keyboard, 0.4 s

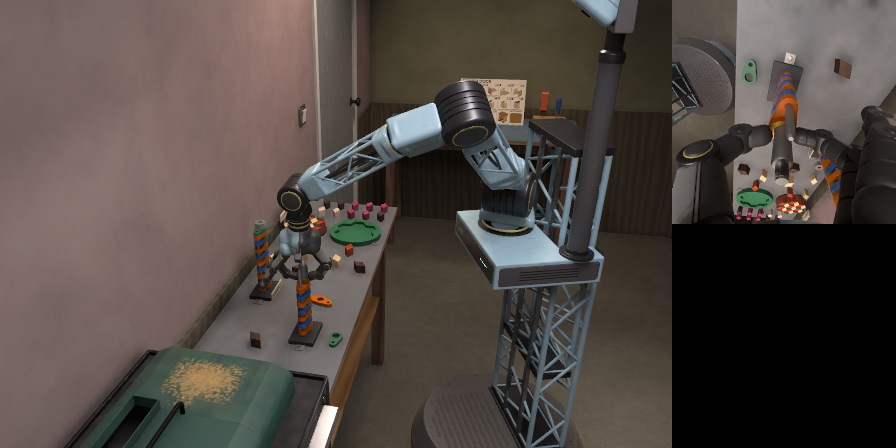R -112 824 1384, 0 99 14, -100 -1 5, 23, tips 0 -26 159, 30 107 171, 0 20 160, -30 104 172. Base. Camera 1017, -1 43 90, 100 2 0

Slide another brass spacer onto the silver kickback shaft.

> z11 thumb 0 -7 0 index 0 11 -7 middle 0 9 1 ring 0 11 -8
